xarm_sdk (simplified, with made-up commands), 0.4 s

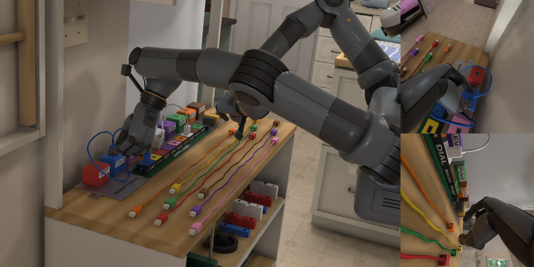R 500 -286 50, -7 -77 -64, 92 -29 25, 18, tips 17 23 123, 26 70 125, 6 44 75, -13 40 67. L 692 133 63, 65 -5 -76, 46 -77 45, 2, tips 5 -30 122, 24 -52 124, 6 -45 63, -14 -43 56. Base. Camera 162 1356 607, 24 -91 -34, -95 -29 8
right.set_servo_cartesian([499.8, -286.2, 49.5, 158.7, 47.0, 56.6])
right.set_gripper_position(155)
right.move_thumb(16.7, 22.5, 123.4)
right.move_index(25.6, 69.6, 124.6)
right.move_middle(5.6, 43.5, 74.9)
right.move_ring(-13.1, 40.3, 66.9)
left.set_servo_cartesian([692.0, 132.6, 63.3, 149.5, -28.2, 46.5])
left.set_gripper_position(17)
left.move_thumb(5.2, -30.4, 122.4)
left.move_index(24.0, -52.5, 124.1)
left.move_middle(5.6, -45.1, 63.3)
left.move_ring(-13.6, -43.1, 56.0)
base.move(0.0, 0.0, 0.0)

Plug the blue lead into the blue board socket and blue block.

right.set_servo_cartesian([499.8, -286.7, 49.2, 158.7, 46.9, 56.6])
right.set_gripper_position(158)
right.move_thumb(16.7, 23.0, 123.4)
right.move_index(25.2, 69.7, 124.6)
right.move_middle(5.6, 43.2, 74.8)
right.move_ring(-13.2, 40.3, 67.0)
left.set_servo_cartesian([691.1, 130.5, 62.1, 149.6, -28.1, 46.3])
left.set_gripper_position(112)
left.move_thumb(11.5, -25.2, 123.4)
left.move_index(25.1, -66.2, 124.4)
left.move_middle(5.6, -44.1, 68.3)
left.move_ring(-13.6, -42.1, 61.0)
